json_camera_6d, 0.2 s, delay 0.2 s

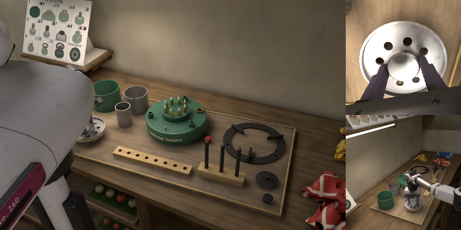R -331 45 1177, 5 81 59, -15 59 -79, 53. Base. Camera 779, -5 -80 -60
{"arm": {"position": [-0.331, 0.045, 1.177], "rotation": [0.988, 0.046, -0.150, -0.148, 0.591, -0.793], "gripper": 0.053}, "base": [0.000, 0.000, 0.000]}

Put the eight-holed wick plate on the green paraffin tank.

{"arm": {"position": [-0.285, -0.022, 1.135], "rotation": [0.991, 0.029, -0.129, -0.121, 0.593, -0.796], "gripper": 0.043}, "base": [0.000, 0.000, 0.000]}
